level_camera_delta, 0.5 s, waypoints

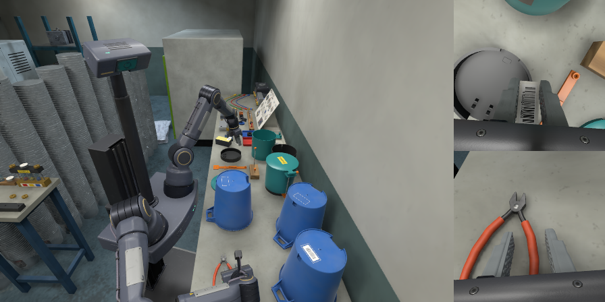R 19 879 495, -21 69 70, 96 1 28, 36. L 83 769 1315, 26 97 0, 39 -11 -91, 23. Base. Camera 908, 0 54 84, 100 0 0

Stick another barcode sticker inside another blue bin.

R500500500 L544462326474552499494 B500500500
